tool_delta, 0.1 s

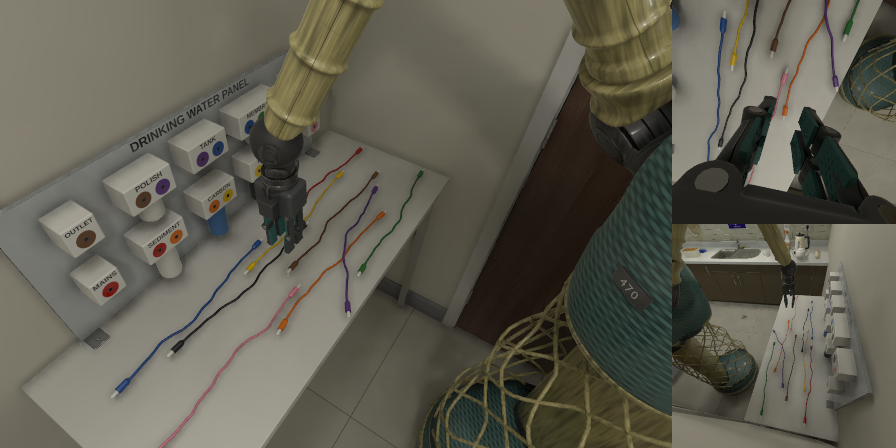R -80 618 552, 0 100 1, 87 0 -50, 30. Base. Camera 867, 3 72 69, 100 -4 0

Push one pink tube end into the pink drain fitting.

R500495505501500503500 B500500500
